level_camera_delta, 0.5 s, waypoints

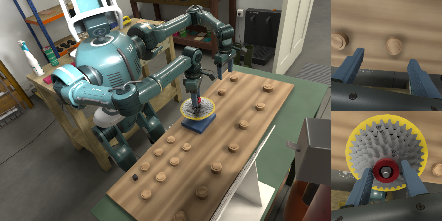R 28 624 777, 1 100 1, -30 1 -95, 46. L 190 645 973, 1 100 0, -73 0 -68, 71. Base. Camera 774, -11 65 75, 99 17 0

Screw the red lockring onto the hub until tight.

R500500500500500500484 L500500500 B500500500
